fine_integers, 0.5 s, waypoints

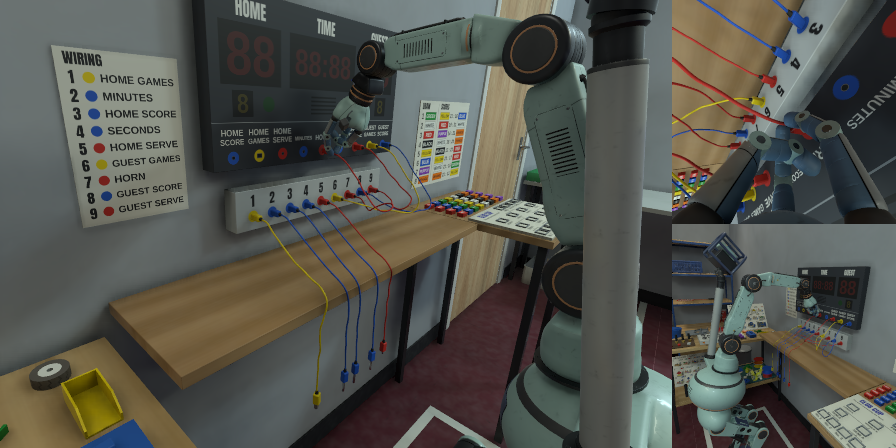R 573 -31 1129, 48 -1 -88, 88 -1 48, 15, tips 0 28 102, 9 3 147, -9 3 147. Base. Camera -92 719 1262, 62 -72 -32, -74 -67 5
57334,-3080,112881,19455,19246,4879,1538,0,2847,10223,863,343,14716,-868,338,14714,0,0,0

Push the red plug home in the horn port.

59173,-3214,113142,19459,19252,4873,1281,0,2749,10035,-743,-76,13811,858,120,13791,-19,1,0
